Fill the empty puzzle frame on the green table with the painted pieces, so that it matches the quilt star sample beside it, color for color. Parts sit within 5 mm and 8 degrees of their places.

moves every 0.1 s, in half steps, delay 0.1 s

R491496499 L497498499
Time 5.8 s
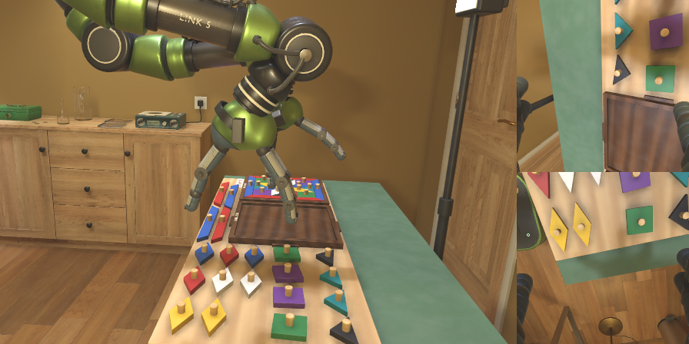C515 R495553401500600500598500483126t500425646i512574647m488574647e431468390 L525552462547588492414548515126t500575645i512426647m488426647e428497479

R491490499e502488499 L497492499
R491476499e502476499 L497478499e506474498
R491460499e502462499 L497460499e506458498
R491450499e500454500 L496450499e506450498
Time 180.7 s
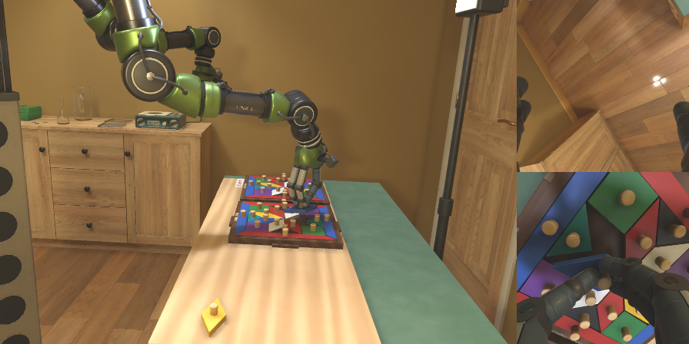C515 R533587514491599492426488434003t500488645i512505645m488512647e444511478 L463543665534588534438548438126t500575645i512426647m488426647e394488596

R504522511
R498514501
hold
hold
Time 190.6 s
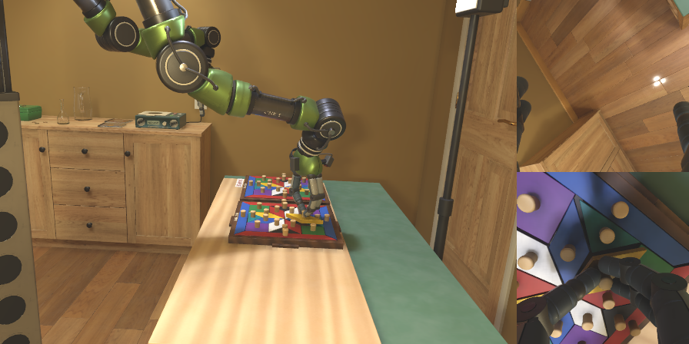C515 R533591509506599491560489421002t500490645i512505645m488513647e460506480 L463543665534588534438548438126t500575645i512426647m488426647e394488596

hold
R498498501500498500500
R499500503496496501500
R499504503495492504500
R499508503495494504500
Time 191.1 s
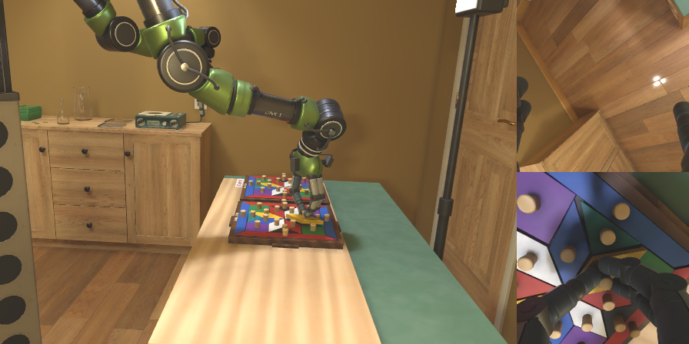C515 R533591509506599490562489422002t500490645i512505645m488513647e461506481 L463543665534588534438548438126t500575645i512426647m488426647e394488596

R498510501
R498512501
R498510501
R497510499
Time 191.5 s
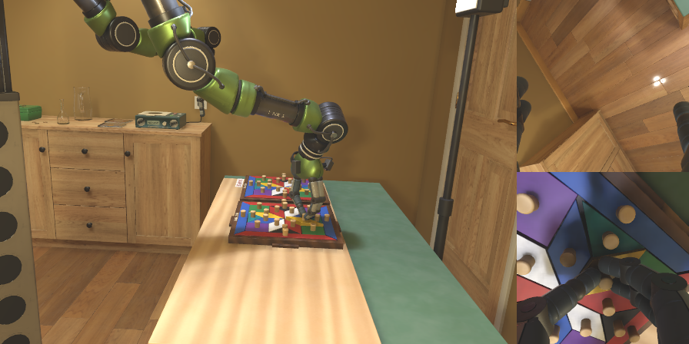C515 R534593509504599489563489424002t500490645i512505645m488513647e463505482 L463543665534588534438548438126t500575645i512426647m488426647e394488596

R497510499
hold
hold
hold
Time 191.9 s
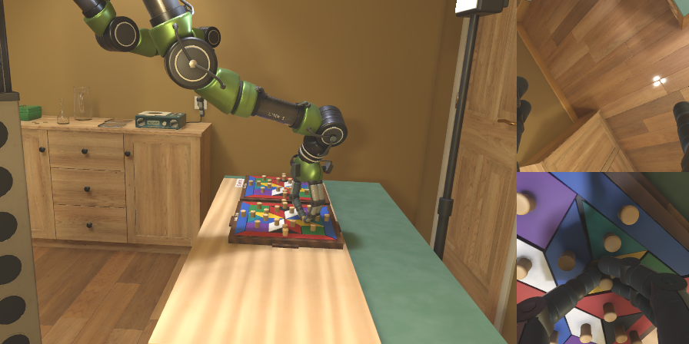C515 R533595509505599489563488424002t500490645i512505645m488513647e464505482 L463543665534588534438548438126t500575645i512426647m488426647e394488596

Rt500502499m500495498
R498500501500502500500t500501500m500498500
R498498501500504500500t500499500i500501500m500501500
Rt500497500i500503500m500502500
R497490499t500496500i500504500m500503499
R497482499t500495500i500505500m500504499
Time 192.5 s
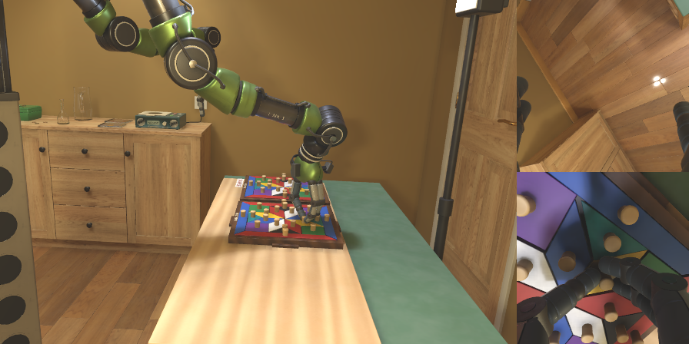C515 R533595509504599489562489423004t500489645i512506645m488515647e464505482 L463543665534588534438548438126t500575645i512426647m488426647e394488596

R498468501t500492500i500512501m500507500
R497458503i500511501m500504500
R497452511i500509501
R497452518
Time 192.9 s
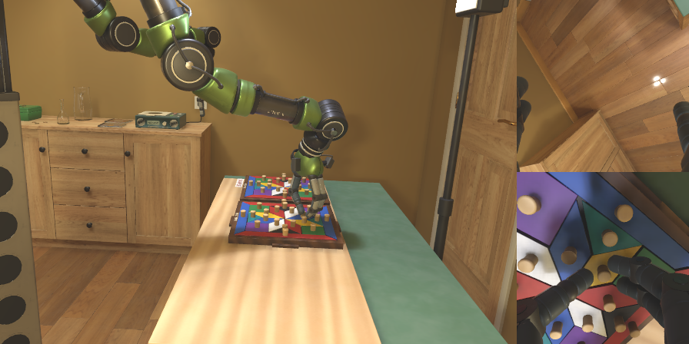C515 R533590510504599489562489422019t500481645i512515646m488520646e462505482 L463543665534588534438548438126t500575645i512426647m488426647e394488596

R498466515
R499482509i500501500
Rt500499500
hold
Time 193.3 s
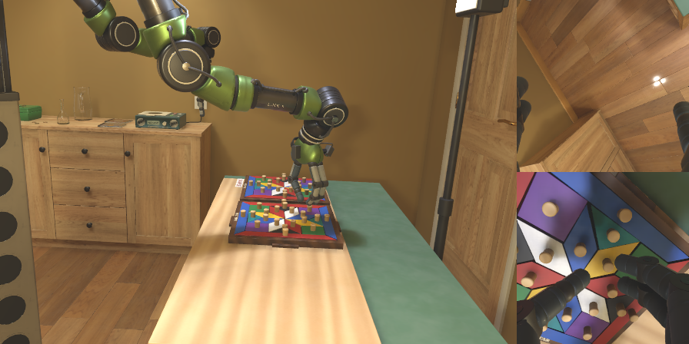C515 R533584512504599489562488423023t500480645i512519647m488520646e461506482 L463543665534588534438548438126t500575645i512426647m488426647e394488596

hold
R496486514500494500500t500495500i500505500m500504500
R496468533500486500500t500487500i500514500m500513500
R496442566500472500500t500483500i500517500m500517500
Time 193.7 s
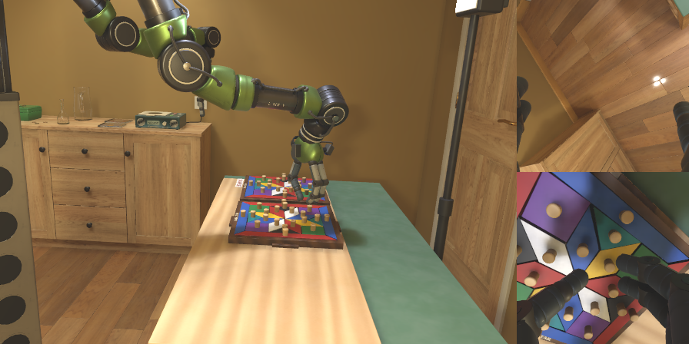C515 R533583514504599489564489424028t500477645i512522647m488522646e461506482 L463543665534588534438548438126t500575645i512426647m488426647e394488596

R495426592500458500500i500514500
R496420608500450500500
R495428611500448500500
R494446602500454500500
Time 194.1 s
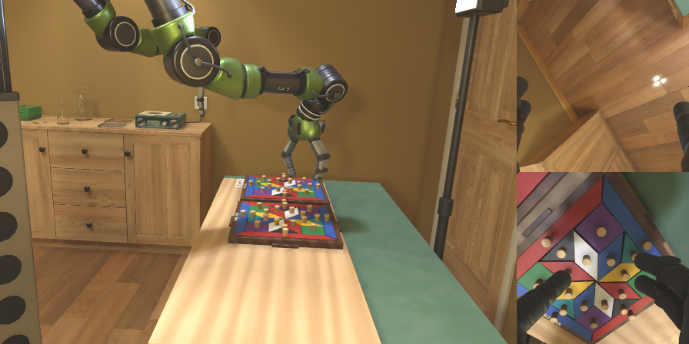C515 R533571530507599490581488442058t500462645i512537647m488537646e464504488 L463543665534588534438548438126t500575645i512426647m488426647e394488596

R494464588500460500500
R495480564500470500500
R495490544500478500500
R496496522
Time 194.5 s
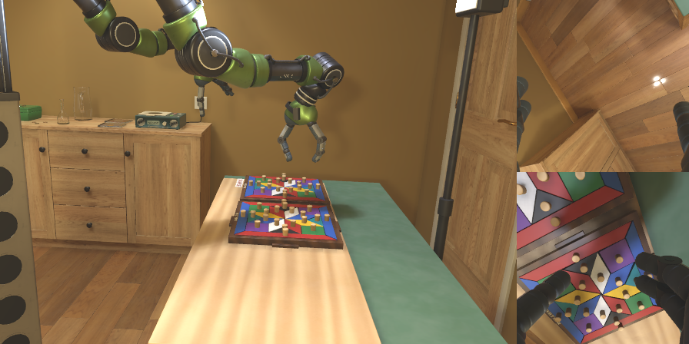C515 R533565545510599492592488463059t500461645i512537647m488537646e469499498 L463543665534588534438548438126t500575645i512426647m488426647e394488596

R499496509
R498498501
hold
hold
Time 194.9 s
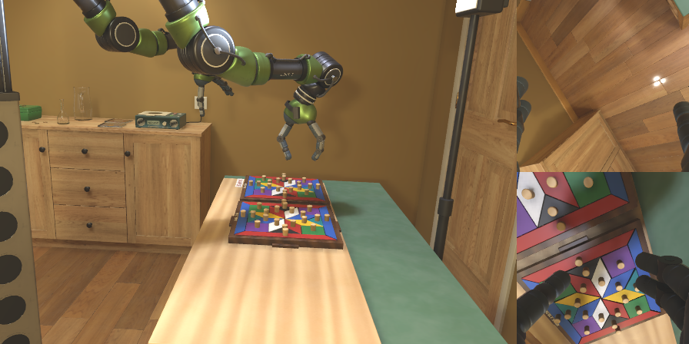C515 R533564547510599492593488466059t500461645i512537647m488537646e470498500 L463543665534588534438548438126t500575645i512426647m488426647e393488595

hold
hold
hold
hold
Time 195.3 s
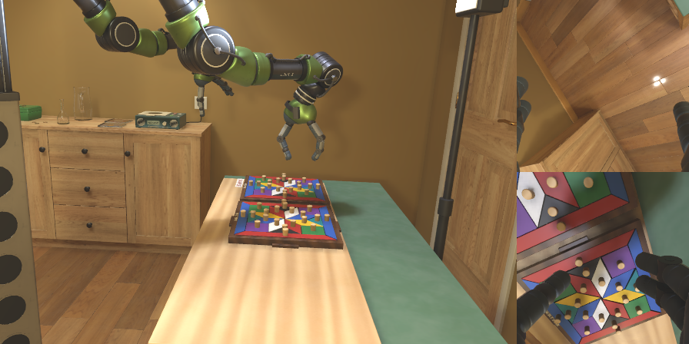C515 R533564547510599492593488466059t500461645i512537647m488537646e470498500 L463543665534588534438548438126t500575645i512426647m488426647e394488595

hold
hold
hold
hold
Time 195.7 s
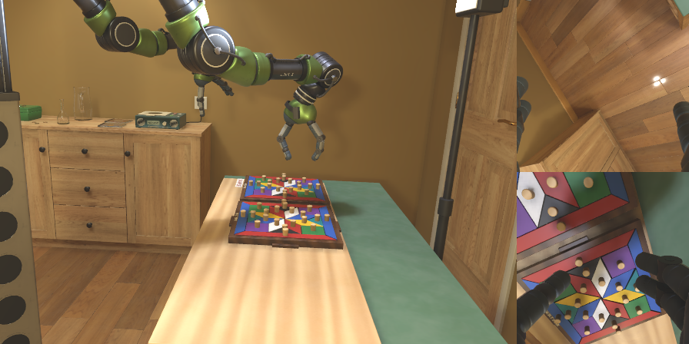C515 R533564547510599492593488466059t500461645i512537647m488537646e470498500 L463543665534588534438548438126t500575645i512426647m488426647e394488595

done
